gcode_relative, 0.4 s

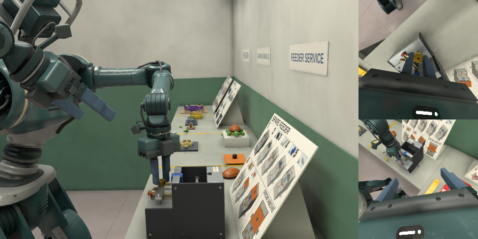R 343 -336 1161, 51 54 -67, 78 -63 8, 110. L 411 -50 926, 0 0 -100, 69 72 0, 23. Base. Camera 606 -964 1263, -15 97 -18, 99 14 -4

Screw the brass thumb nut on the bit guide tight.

T2 G91 G1 X0.0 Y0.0 Z0.0 A0.0 B0.0 C-18.2 S17.1
